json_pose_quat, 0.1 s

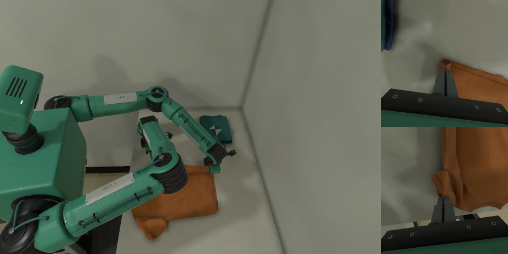R 415 149 105, -2 -9 -100, -9 -99 10, 2. L 699 51 63, 7 29 -96, -8 -95 -29, 2. Base. Camera 428 -515 1018, 18 66 -73, 97 -22 4
{"right": {"position": [0.415, 0.149, 0.105], "rotation": [0.048, 0.998, -0.044, -0.007], "gripper": 0.002}, "left": {"position": [0.699, 0.051, 0.063], "rotation": [0.147, -0.988, 0.045, -0.030], "gripper": 0.002}, "base": [0.000, 0.000, 0.000]}

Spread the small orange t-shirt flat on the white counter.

{"right": {"position": [0.420, 0.136, 0.108], "rotation": [0.010, 0.999, -0.039, -0.007], "gripper": 0.000}, "left": {"position": [0.699, 0.049, 0.062], "rotation": [0.153, -0.987, 0.046, -0.030], "gripper": 0.000}, "base": [0.000, 0.000, 0.001]}
